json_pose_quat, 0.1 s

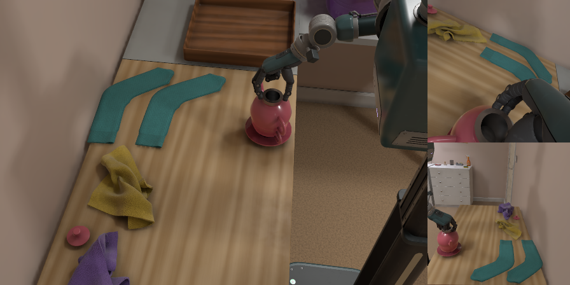R 278 -325 154, 2 26 -96, 100 -6 0, 52, tips 16 11 124, 24 77 125, 6 77 125, -10 43 56, -22 42 51. Base. Camera 314 675 1135, 8 -63 -77, -99 -13 0
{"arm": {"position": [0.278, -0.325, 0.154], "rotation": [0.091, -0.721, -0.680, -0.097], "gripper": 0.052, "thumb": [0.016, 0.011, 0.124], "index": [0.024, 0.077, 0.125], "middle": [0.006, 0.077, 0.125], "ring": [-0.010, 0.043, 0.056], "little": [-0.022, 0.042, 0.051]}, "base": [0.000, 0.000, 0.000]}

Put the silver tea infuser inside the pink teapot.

{"arm": {"position": [0.278, -0.325, 0.155], "gripper": 0.038, "thumb": [0.017, 0.011, 0.124], "index": [0.024, 0.077, 0.126], "middle": [0.006, 0.076, 0.125]}}
